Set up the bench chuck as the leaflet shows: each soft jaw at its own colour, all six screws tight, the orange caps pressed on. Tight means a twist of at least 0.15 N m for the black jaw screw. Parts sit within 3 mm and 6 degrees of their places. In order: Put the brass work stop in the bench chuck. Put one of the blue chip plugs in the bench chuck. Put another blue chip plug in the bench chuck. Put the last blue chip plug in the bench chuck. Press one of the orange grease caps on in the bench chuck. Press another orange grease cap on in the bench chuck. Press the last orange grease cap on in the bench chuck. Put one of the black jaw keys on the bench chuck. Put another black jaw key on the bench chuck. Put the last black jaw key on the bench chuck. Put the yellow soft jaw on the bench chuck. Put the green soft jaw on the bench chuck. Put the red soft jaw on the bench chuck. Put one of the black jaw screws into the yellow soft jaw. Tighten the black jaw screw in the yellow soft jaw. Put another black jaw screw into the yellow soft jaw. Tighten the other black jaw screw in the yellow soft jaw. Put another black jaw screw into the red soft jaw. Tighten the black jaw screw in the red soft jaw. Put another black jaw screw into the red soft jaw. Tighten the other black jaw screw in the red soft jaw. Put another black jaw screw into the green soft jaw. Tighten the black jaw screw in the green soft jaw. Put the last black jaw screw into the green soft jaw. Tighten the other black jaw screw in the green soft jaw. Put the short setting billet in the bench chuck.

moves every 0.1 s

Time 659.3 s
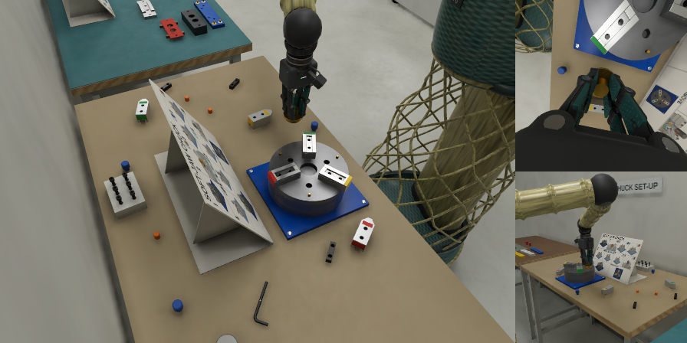C550 R526665447500600501409501458021e524563558

R515490438e501503443
R514493440e503507445
R513500446
R510506455
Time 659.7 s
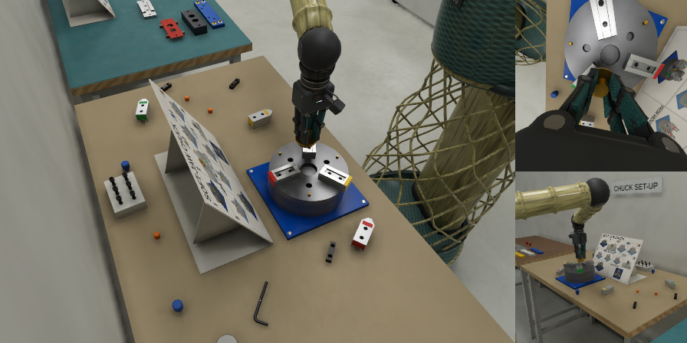C550 R532663420500600501409501458021e525566534

R507510471
R503511487
R500507497
R500502501
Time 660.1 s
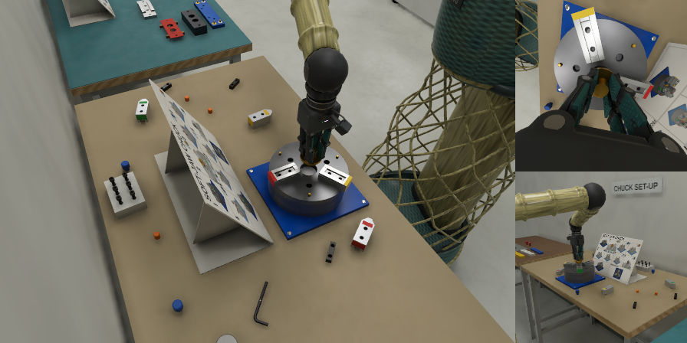C550 R534667412500600500409500458021e527569525

R500499501
hold
R500500500
R500506501
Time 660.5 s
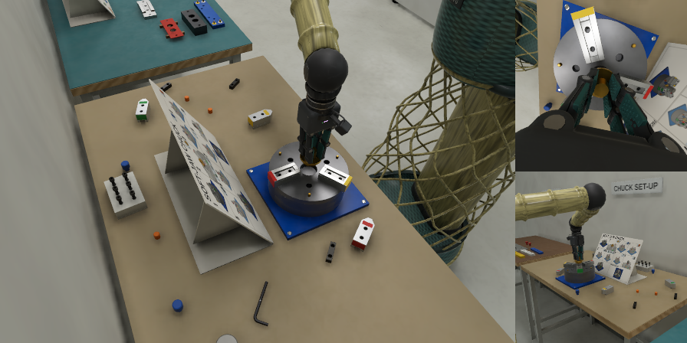C550 R534667412500600500409500458021e527569525

R500512502500499500500
R501516501
R501518500
R501515500
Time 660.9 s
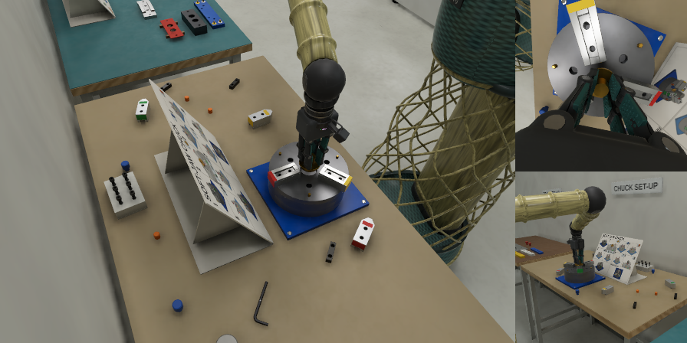C550 R534675412500600500410500457021e526573524

R500509500
R500506500
R500506500
hold
